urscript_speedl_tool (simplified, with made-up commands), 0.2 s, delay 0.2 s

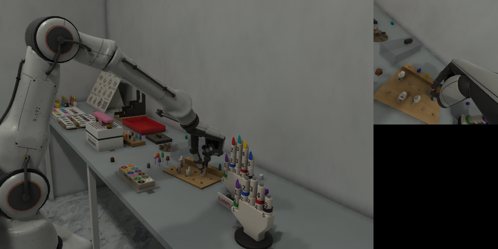R 71 450 1118, 5 100 5, 75 -7 66, 0, tips 20 52 176, 26 80 178, 8 62 99, -14 57 88, -30 57 79. Base. Camera 508, 0 26 97, 100 -2 0

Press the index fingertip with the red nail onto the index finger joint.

speedl(in_tool([-0.037, -0.026, -0.184, 0.00, 0.00, 0.05]), a=5)
rq_move(255)
set_thumb([0.000, 0.000, 0.000])
set_index([-0.008, -0.004, -0.003])
set_middle([0.007, 0.000, -0.013])
set_ring([-0.004, 0.001, -0.013])
set_little([0.000, 0.001, -0.006])
set_base([0.000, 0.000, 0.00])
